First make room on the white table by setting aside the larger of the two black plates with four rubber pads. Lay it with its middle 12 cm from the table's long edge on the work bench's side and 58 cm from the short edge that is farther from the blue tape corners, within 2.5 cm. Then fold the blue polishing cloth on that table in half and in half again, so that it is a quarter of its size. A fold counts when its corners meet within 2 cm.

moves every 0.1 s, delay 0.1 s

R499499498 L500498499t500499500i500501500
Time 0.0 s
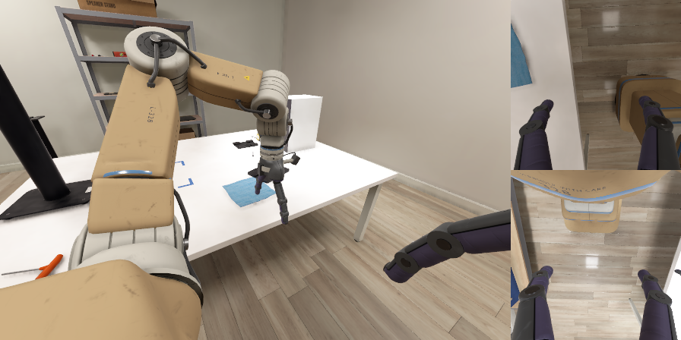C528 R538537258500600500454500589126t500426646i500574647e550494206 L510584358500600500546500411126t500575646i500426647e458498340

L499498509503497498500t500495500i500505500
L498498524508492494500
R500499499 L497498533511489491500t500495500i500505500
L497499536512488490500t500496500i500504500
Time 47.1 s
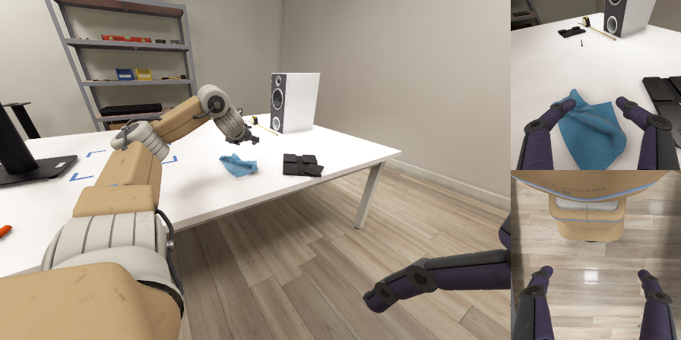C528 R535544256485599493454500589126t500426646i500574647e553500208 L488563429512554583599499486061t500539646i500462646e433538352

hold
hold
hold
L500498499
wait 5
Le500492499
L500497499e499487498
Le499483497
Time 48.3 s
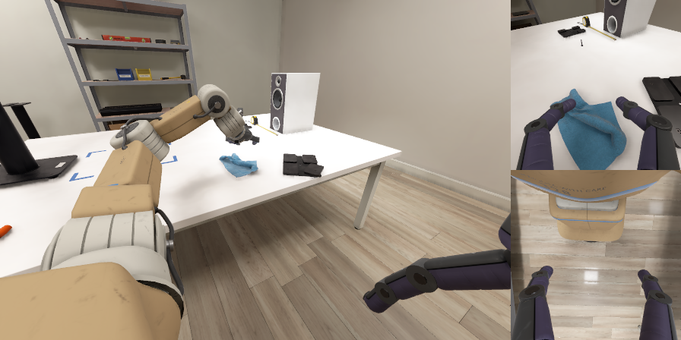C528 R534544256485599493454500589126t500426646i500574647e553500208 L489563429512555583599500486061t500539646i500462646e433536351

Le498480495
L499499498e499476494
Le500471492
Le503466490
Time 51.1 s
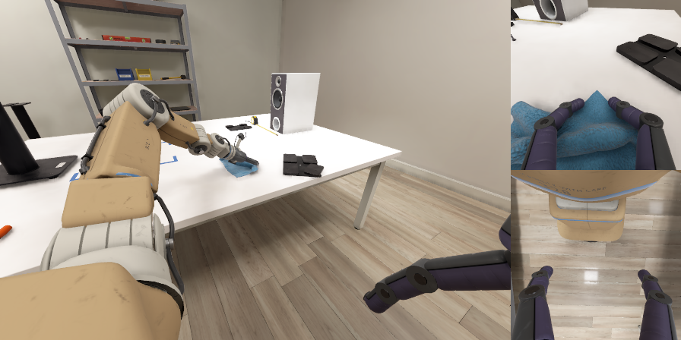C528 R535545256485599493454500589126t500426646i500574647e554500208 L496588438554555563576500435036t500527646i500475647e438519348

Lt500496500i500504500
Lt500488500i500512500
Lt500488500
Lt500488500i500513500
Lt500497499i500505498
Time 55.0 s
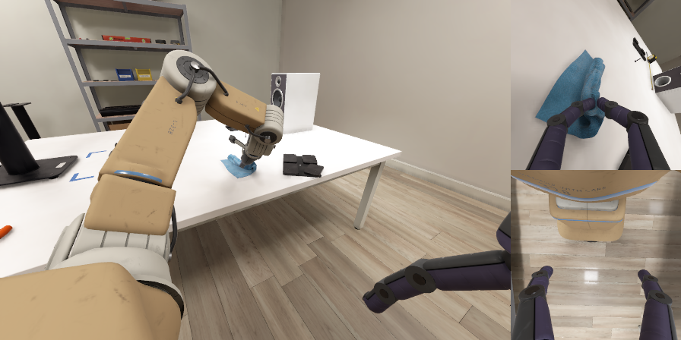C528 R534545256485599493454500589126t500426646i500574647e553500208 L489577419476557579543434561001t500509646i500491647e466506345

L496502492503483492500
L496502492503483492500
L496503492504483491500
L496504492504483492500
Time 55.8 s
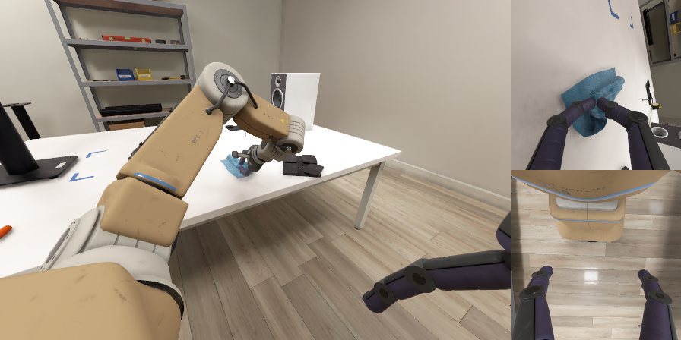C528 R534545256485599493454500589126t500426646i500574647e553500208 L486581412453558567493422562001t500509646i500491647e481510344

hold
L499498499500499500500
hold
hold
L500497500499506503500
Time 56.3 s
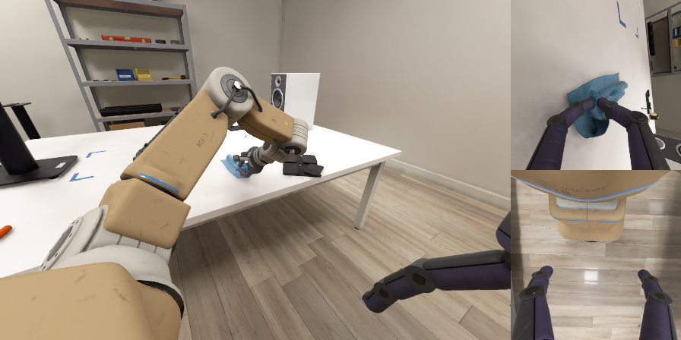C528 R534545256485599493454500589126t500426646i500574647e553500208 L486583412450558565486421560001t500509646i500491647e483512344

L500496501498512507500
L499496502498516509500
L499496502497517510500
L499496502497517510500
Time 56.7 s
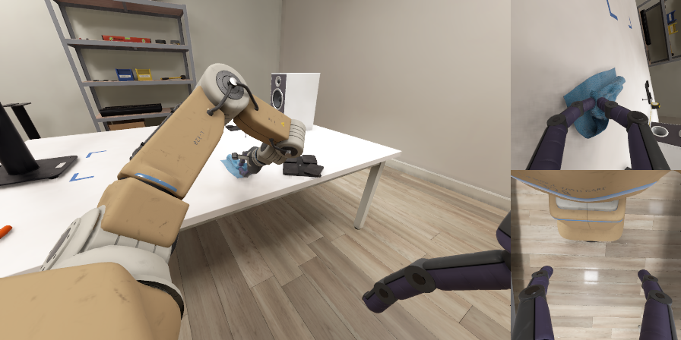C528 R534545256485599493454500589126t500426646i500574647e553500208 L486582413457555571505422563001t500509646i500491647e479510344

L500496502497516509500e491494499
L499496502497516509500e489494499
L499496502497517509500
L499496503497517510500
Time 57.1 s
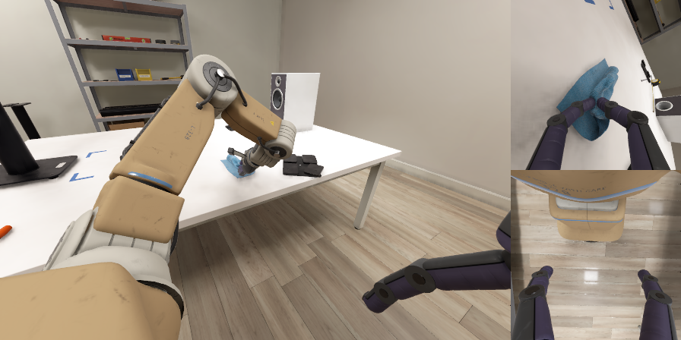C528 R534544256485599493454500589126t500426646i500574647e553500208 L486581414467553578531428562001t500509646i500491647e473506344

L499496503497517510500
L499496502497516510500
L499496502497516509500
L499496502498517509500
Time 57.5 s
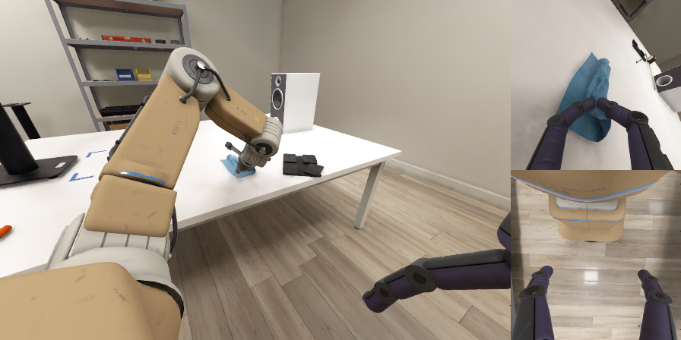C528 R534544256485599493454500589126t500426646i500574647e553500208 L486580416479553582555437555001t500509646i500491647e465504344

L499496502498517510500
L499496501498516510500
L499496501499517510500
L498497501499517510500
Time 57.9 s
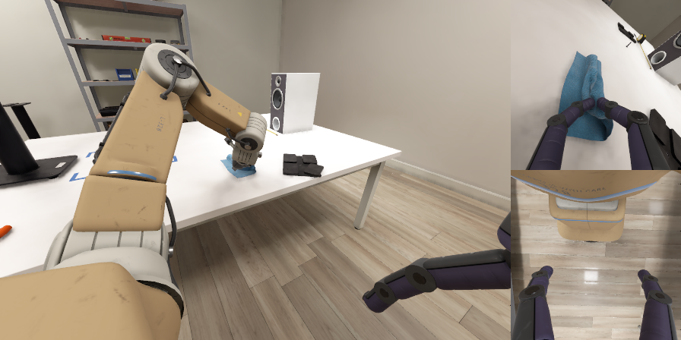C528 R534544256485599493454500589126t500426646i500574647e553500208 L486579417490553584573447543001t500509646i500491647e457503343

L498498501499517510500
L498497501500516510500
L498498500501516510500
L498498500501517510500
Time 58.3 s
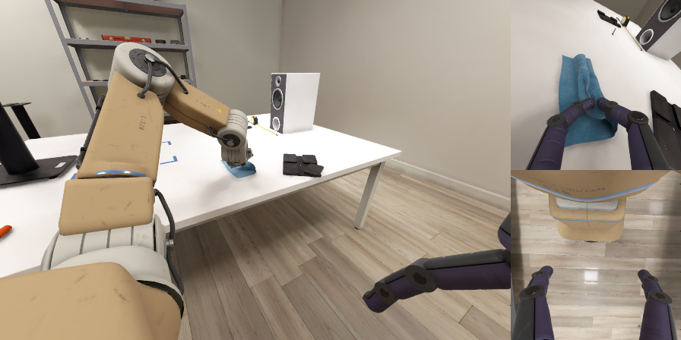C528 R534544256485599493454500589126t500426646i500574647e553500208 L486579418504554584589460521001t500509646i500492647e444503341

L498498499501517510500
L497499498502517510500
L497499498503517510500
L497500498503517509500
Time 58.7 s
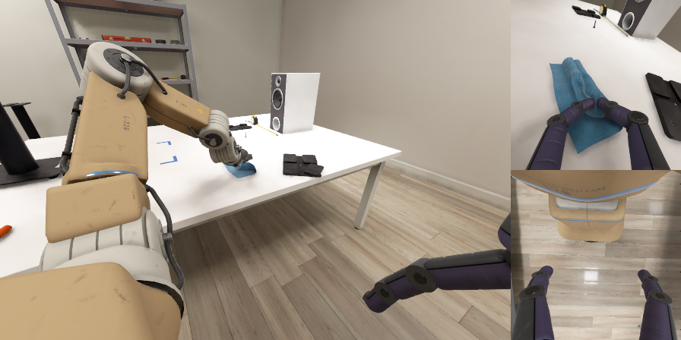C528 R535544256485599493454500589126t500426646i500574647e553500208 L486579418515553583596472501001t500509646i500492647e437504339

L497500498503517509500
L497500497504517510500
L498499497504517510500
L498499498504516509500
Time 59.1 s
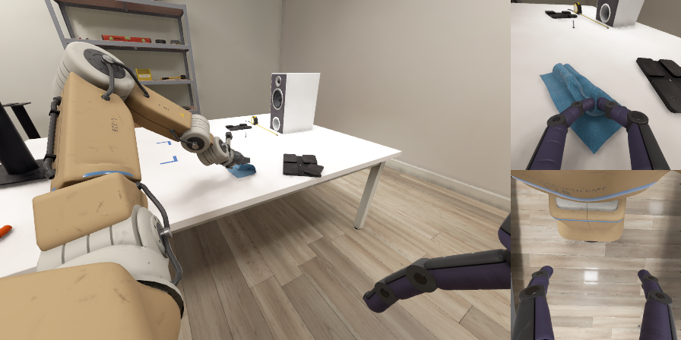C528 R535544256485599493454500589126t500426646i500574647e554500208 L485580417529552580596488473001t500509646i500492647e429504336

L497500498504516509500
L498500498503512506500
hold
L499498499500501501500
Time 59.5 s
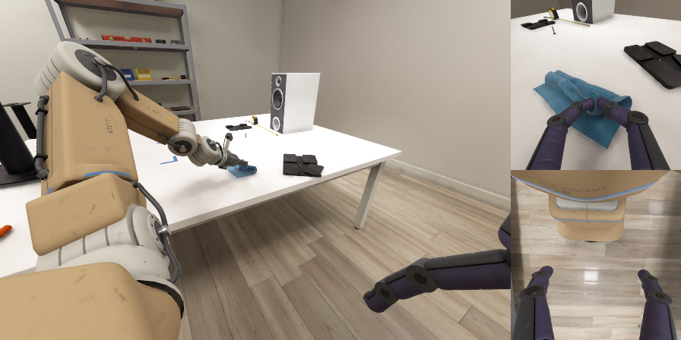C528 R535544256485599493454500589126t500426646i500574647e554500208 L485581417538552576590499456001t500509646i500492647e427504334

hold
hold
L499500496504500498500
L498502493507500496500
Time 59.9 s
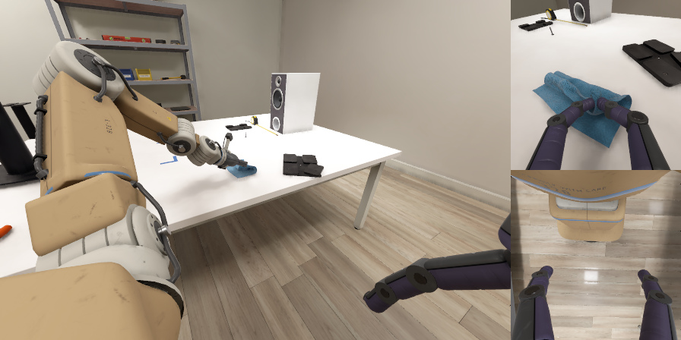C528 R535544256485599493454500589126t500426646i500574647e554500208 L484581417538553576589500455001t500509646i500492647e427504334

L497504492508500495500
L497503493508500496500
L497501495
L498499498502500499500
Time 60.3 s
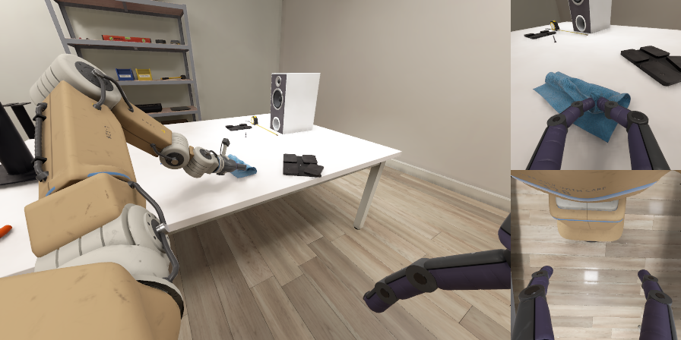C528 R535544256485599493454500589126t500426646i500574647e554500208 L484582414541542581589500455001t500509646i500492647e423509335

hold
L500498499
hold
Lt500504500i500496500
Lt500511500i500489500
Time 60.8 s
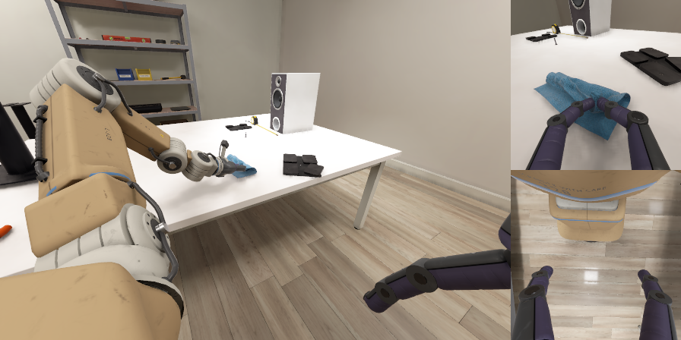C528 R535544256485599493454500589126t500426646i500574647e554500208 L483582414542541581589499455001t500509646i500492647e422509335

Lt500515500i500484500
Lt500513500
hold
Li500496500
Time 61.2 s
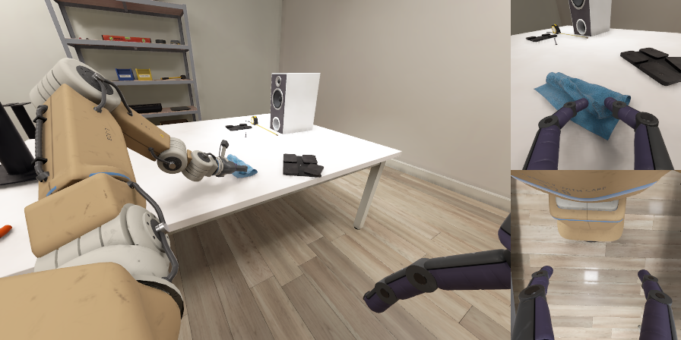C528 R535544256485599493454500589126t500426646i500574647e554500208 L483582414542541581589499455027t500523646i500479647e422509335

hold
hold
hold
L499485501497495501500t500508500i500492500
L499473503493491503500
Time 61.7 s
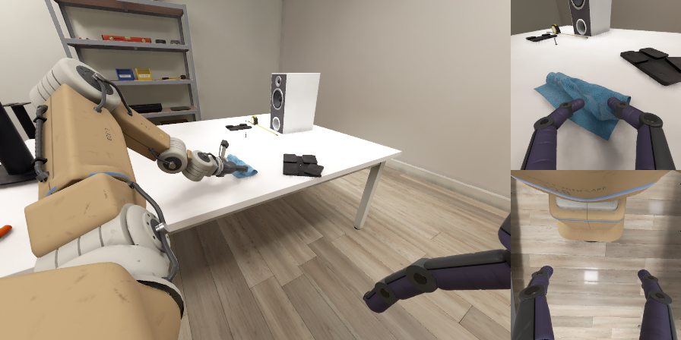C528 R535544256485599493454500589126t500426646i500574647e554500208 L483582414541542581589499455034t500526646i500475647e422509335

L499470505493487503500
L499475508494485502500
L500481509496484501500e525491506
L499484510497483501500e521500512
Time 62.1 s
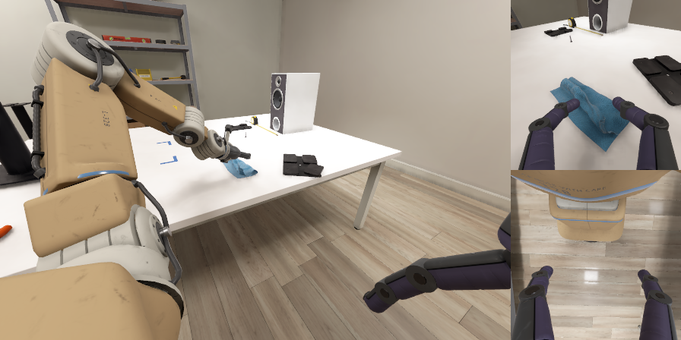C528 R535544256485599493454500589126t500426646i500574647e553500208 L483572417524550583596499473050t500534646i500467647e430499332

L498487510498483501500e524503515
L498487510498483501500e531501514
L499488510499483500500e533502513
L499488510499483500500e534504513
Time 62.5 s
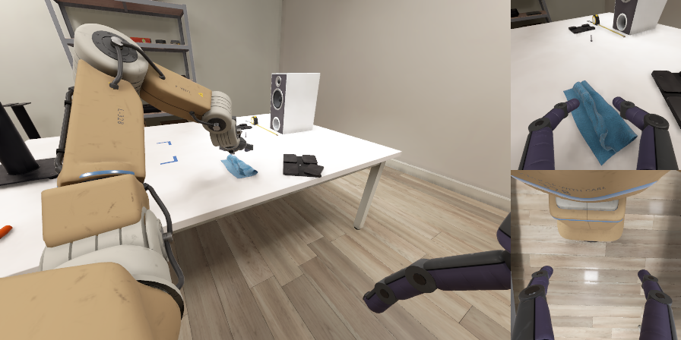C528 R535545256485599493454500589126t500426646i500574647e553500208 L482567422503553585600499497050t500534646i500467647e440498336

L499488511499483500500e537503511
L499488510499484500500e536504510
L500492505499490500500e525504507
Le512504504
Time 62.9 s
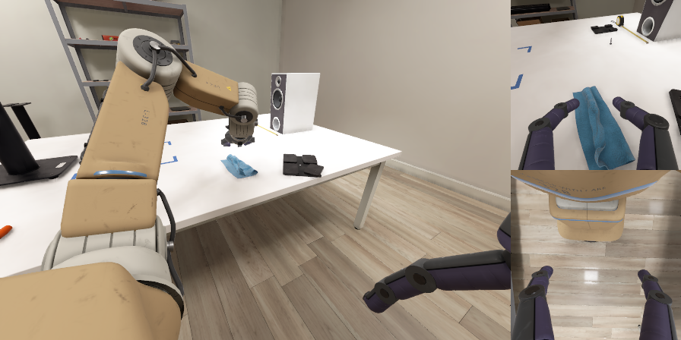C528 R535545256485599493454500589126t500426646i500574647e553500208 L482563426484555582598499520050t500534646i500467647e453499340

hold
hold
L494508511500495500500t500495500i500505500
L488519522499490499500
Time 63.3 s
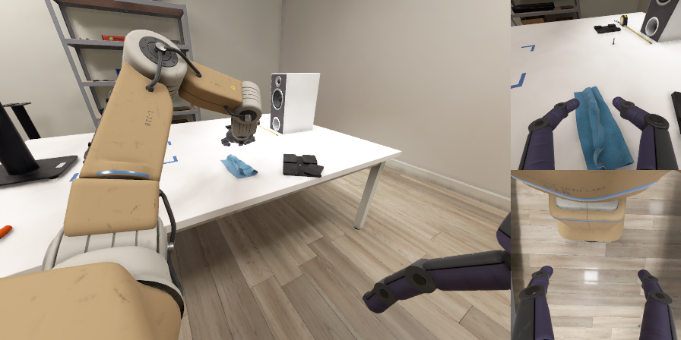C528 R535545256485599493454500589126t500426646i500574647e553500208 L481564428481555581597499524049t500533646i500468647e456501341

L486525527499488499500i500505500
L486523527500488499500t500499500i500502500
L486523525500489499500t500496499i500507498
L488523521499491498500t500498500i500502500
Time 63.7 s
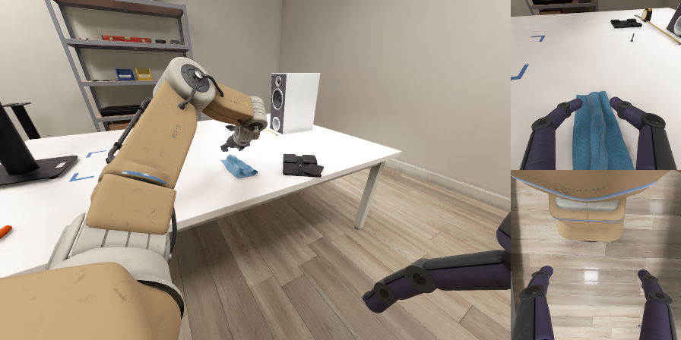C528 R534545256485599493454500589126t500426646i500574647e553500208 L475575440468557576592499540039t500529646i500473646e467511348

L492521514499494499500t500497500i500505499
L495518507500497500500t500501501i500499501
L497515501501499500500t500500501
L498513498501500499500
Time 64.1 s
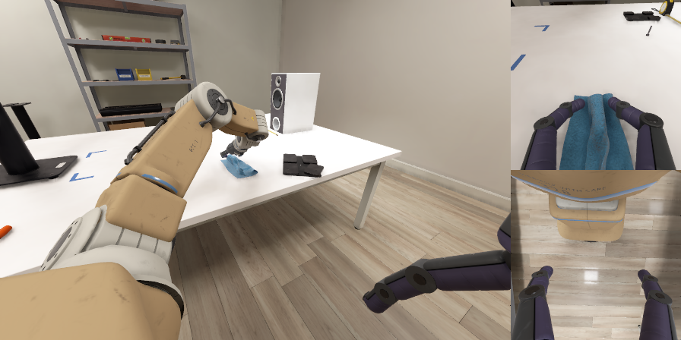C528 R534545256485599493454500589126t500426646i500574647e553500208 L472583444463558573589498546035t500527646i500475646e472518350

L498511497
L497508497501500499500
L497503498
L499500498500500499500
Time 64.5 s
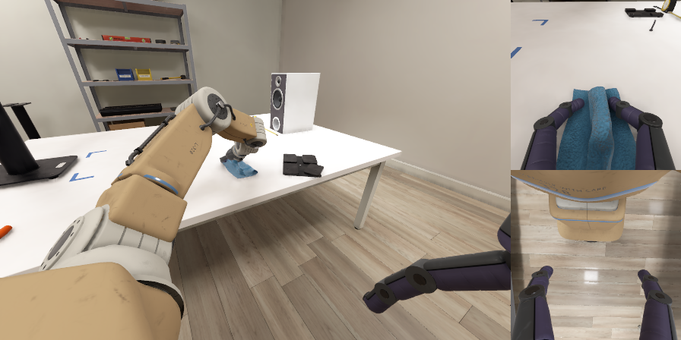C528 R534545256485599493454500589126t500426646i500574647e553500208 L471588443464557574589496546035t500527647i500475646e471520351

Li500499500
hold
Lt500505499i500493500
Lt500514500i500481500
L499499498i500478500
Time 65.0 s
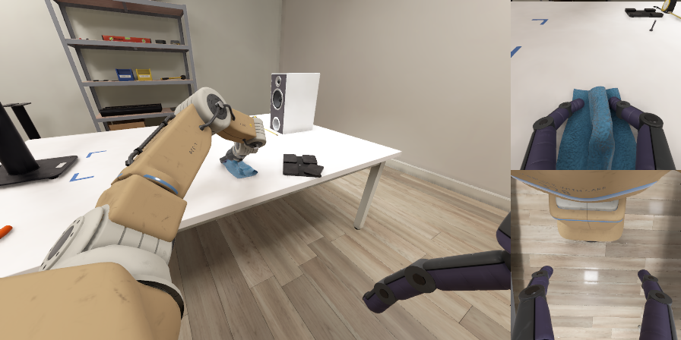C528 R535545256485599493454500589126t500426646i500574647e553500208 L472588444464557574589496546043t500532646i500472646e471520352

Li500478500
Li500483499
hold
Li500492500
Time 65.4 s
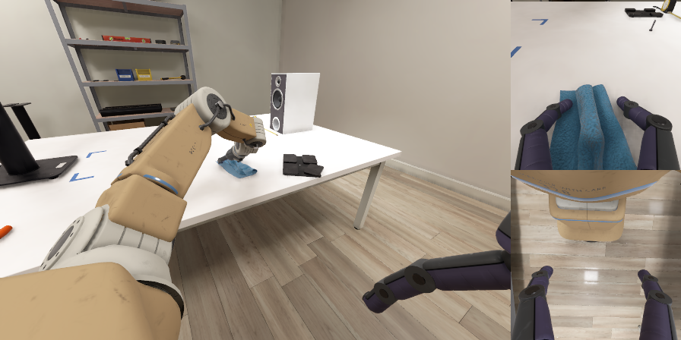C528 R534545256485599493454500589126t500426646i500574647e553500208 L472588444464557574589497546070t500541647i500454645e471520352

Li500495501
Li500497501
Li500499501
Li500501501
L499499499t500494500i500504501
L497494498t500488500i500512501
L496489497500500500500t500488499i500512500
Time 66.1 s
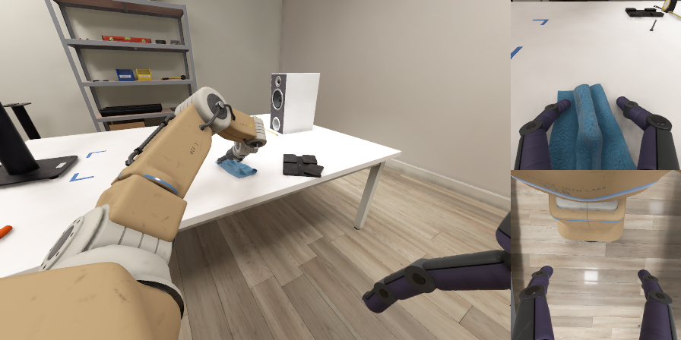C528 R534545256485599493454500589126t500426646i500574647e553500208 L471588443464558573589497546064t500536647i500456647e470520351

L495488497500499501500t500494499i500512500
L496490497500497501500t500496500i500512500
L497494496500496500500t500496499i500504499
L497496496500497500500t500488497i500513497
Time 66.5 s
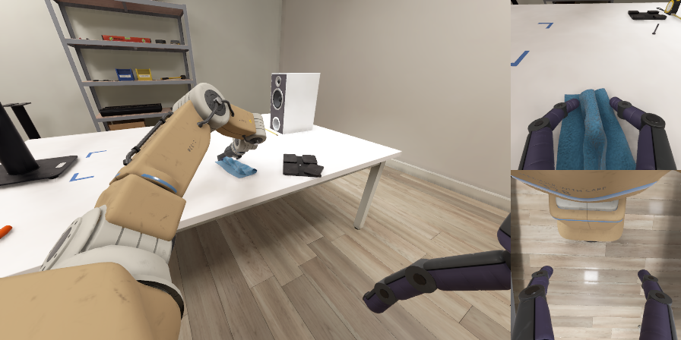C528 R535545256485599493454500589126t500426646i500574647e553500208 L470585442461558572587498549042t500528646i500469647e471519351

L497497497500497501500t500498499i500504499
L497497498500497501500t500493498i500514497
L498497497500497500500t500506502i500499502
L498497497499497500500
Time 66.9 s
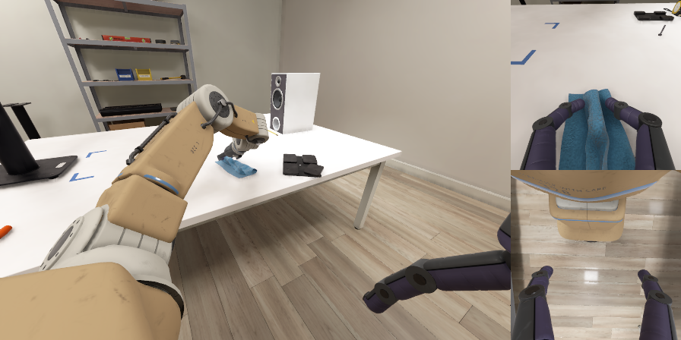C528 R534545256485599493454500589126t500426646i500574647e553500208 L469584442458557570585498552027t500521644i500478645e472519351

L497497497499496501500i500494502
L496499496500495501500
L497503496t500501500
L497507497500498500500
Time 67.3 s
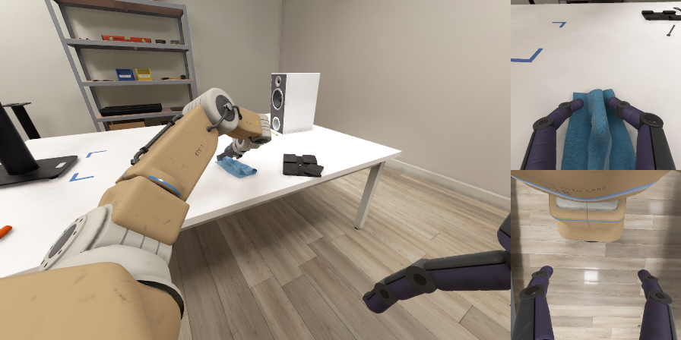C528 R534545256485599493454500589126t500426646i500574647e553500208 L467585441454557567582499557037t500527646i500473647e475521351

L496509498
L496508497500499500500
L498504497
hold
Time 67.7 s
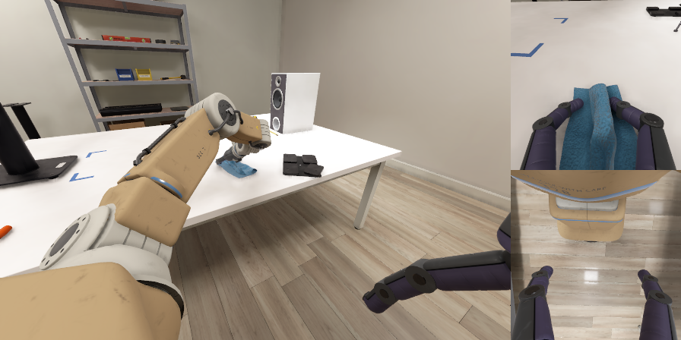C528 R534545256485599493454500589126t500426646i500574647e553500208 L466588440452557567581500558037t500527646i500474646e476523351

hold
Lt500507500i500493500
L499500498500500499500t500515500i500484500
Lt500517500i500481500
Lt500515500i500481500
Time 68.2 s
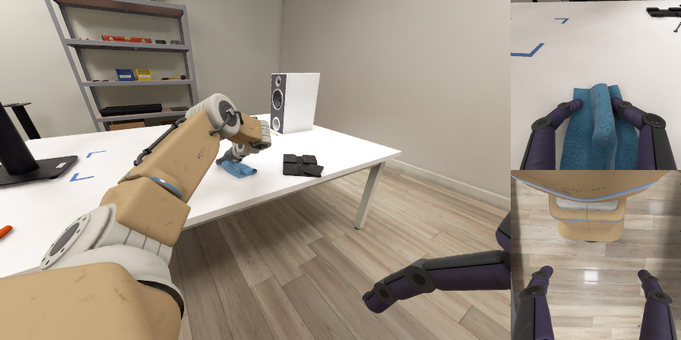C528 R534545256485599493454500589126t500426646i500574647e553500208 L466588440453557567581499558050t500535646i500469646e475523351

Lt500510499i500484500
Lt500503500i500488500
L499500499t500495500i500505500
Lt500485499i500521498
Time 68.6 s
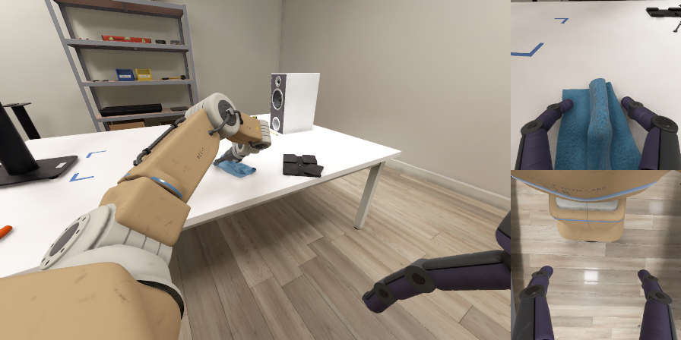C528 R534545256485599493454500589126t500426646i500574647e553500208 L466588440453557567581499558074t500547645i500456646e476523351

Lt500477497i500534494
Lt500477496i500536491
Li500522495
L499499498t500492499i500507500
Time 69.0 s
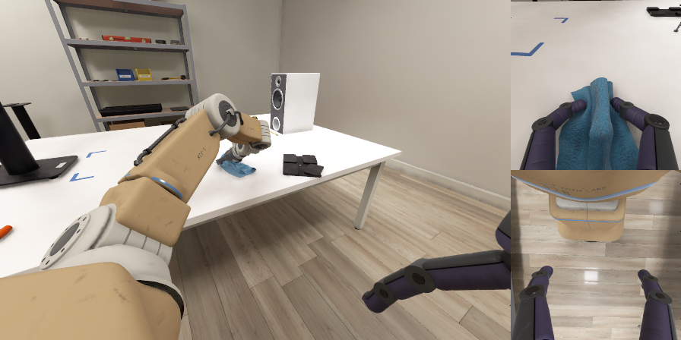C528 R534545256485599493454500589126t500426646i500574647e553500208 L466589440453557567581499558027t500527644i500483641e476523351

Lt500497501i500498504
Lt500500502i500495504
Lt500501502i500496503
Lt500502502i500496503
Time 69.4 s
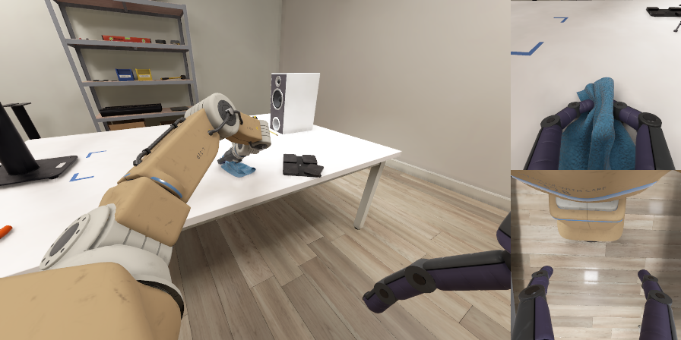C528 R534545256485599493454500589126t500426646i500574647e553500208 L467589440453558567581499558014t500519643i500489642e475523351

hold
Li500497502
hold
Lt500503502i500497502
Lt500516506i500483506
L500499500t500539505i500459506
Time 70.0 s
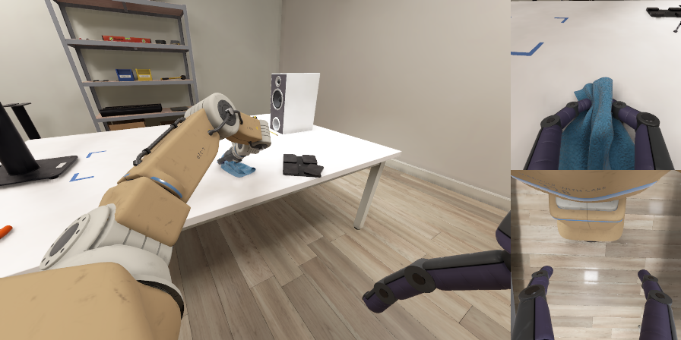C528 R534545256485599493454500589126t500426646i500574647e553500208 L466588440453557567581499558022t500522646i500484646e475523352

Lt500551501i500448502
L500502500t500543495i500444495
Lt500521495i500450489
L499502499i500461486
